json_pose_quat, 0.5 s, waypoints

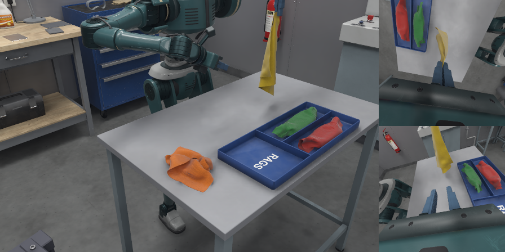R 428 -202 257, 0 87 -49, 100 0 -1, 24. L 443 88 395, 1 -1 -100, -100 1 -1, 2. Base. Camera 1201 -1049 665, -65 58 -49, 67 74 -2
{"right": {"position": [0.428, -0.202, 0.257], "rotation": [0.361, -0.614, -0.607, -0.354], "gripper": 0.024}, "left": {"position": [0.443, 0.088, 0.395], "rotation": [0.001, -0.702, 0.712, -0.005], "gripper": 0.002}, "base": [0.000, 0.000, 0.000]}

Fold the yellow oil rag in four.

{"left": {"gripper": 0.000}}
